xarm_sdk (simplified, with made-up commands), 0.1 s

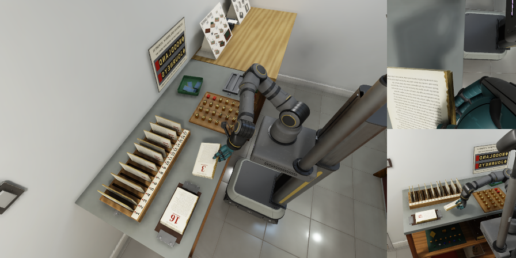R 326 320 130, 60 58 -55, -39 -38 -84, 9, tips 12 29 104, 17 52 104, 4 51 105. Base. Camera 229 705 887, 28 -52 -81, -90 -43 -4
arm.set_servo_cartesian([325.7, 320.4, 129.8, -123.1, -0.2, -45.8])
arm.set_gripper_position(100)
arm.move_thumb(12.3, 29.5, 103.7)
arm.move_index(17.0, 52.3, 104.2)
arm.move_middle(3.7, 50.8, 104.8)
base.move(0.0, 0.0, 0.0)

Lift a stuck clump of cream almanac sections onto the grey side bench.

arm.set_servo_cartesian([325.4, 320.1, 130.4, -123.0, -0.2, -45.8])
arm.set_gripper_position(0)
arm.move_thumb(13.7, 49.3, 94.7)
arm.move_index(16.8, 41.9, 100.6)
arm.move_middle(3.8, 43.3, 102.3)
base.move(-0.7, -8.8, 0.0)
